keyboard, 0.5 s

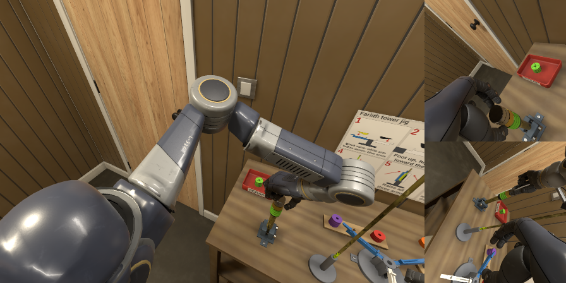R 420 449 78, 26 92 29, -74 0 67, 44, tips 15 17 124, 23 76 125, 6 76 125, -10 40 66, -22 39 60. L 201 476 317, 0 100 1, 59 1 -81, 38, tips 15 -20 124, 24 -73 126, 6 -73 125, -10 -40 66, -21 -39 59. Base. Camera 693, 0 63 78, 100 0 0

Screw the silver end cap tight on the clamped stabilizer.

L> x11 thumb 0 -5 0 index 0 8 0 middle 0 5 0
